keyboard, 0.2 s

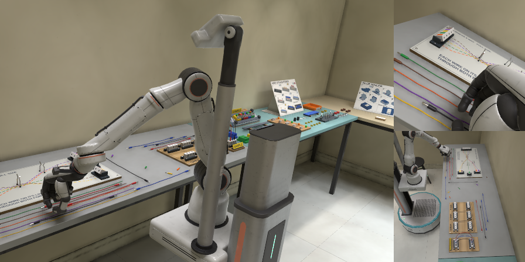R -432 749 1217, -10 99 -13, -76 1 65, 6, tips 24 46 155, 25 86 156, 9 62 106, -14 57 94, -31 55 85. Base. Camera 785, 4 31 95, 99 -12 0

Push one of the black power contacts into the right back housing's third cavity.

> a20 f6 s14
